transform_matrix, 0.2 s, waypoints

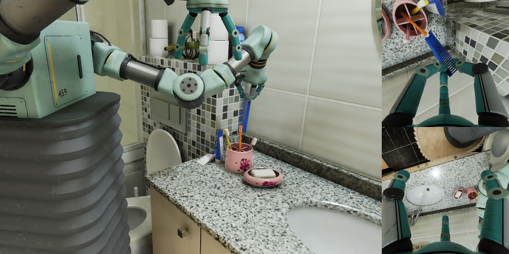R 452 -21 458, 0 0 -100, 0 100 0, 142, tips 0 -82 147, 71 41 147, -71 41 147. L 585 382 279, -9 49 -87, -90 34 28, 14, tips 0 21 147, 3 -1 144, -15 -13 147. Camera 497 -658 506, -12 94 -32, 99 13 1
right matrix: -1.000 0.001 -0.003 0.452 0.001 1.000 0.000 -0.021 0.003 0.000 -1.000 0.458; gripper: 0.142; thumb: 0.000 -0.082 0.147; index: 0.071 0.041 0.147; middle: -0.071 0.041 0.147
left matrix: -0.434 -0.897 -0.091 0.585 -0.805 0.340 0.486 0.382 -0.404 0.284 -0.869 0.279; gripper: 0.014; thumb: 0.000 0.021 0.147; index: 0.003 -0.001 0.144; middle: -0.015 -0.013 0.147

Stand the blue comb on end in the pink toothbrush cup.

right matrix: -1.000 0.002 -0.002 0.452 0.002 1.000 0.001 -0.022 0.002 0.001 -1.000 0.458
left matrix: -0.435 -0.896 -0.089 0.583 -0.805 0.342 0.486 0.380 -0.405 0.283 -0.870 0.267; gripper: 0.000; thumb: 0.000 0.016 0.145; middle: -0.013 -0.007 0.145
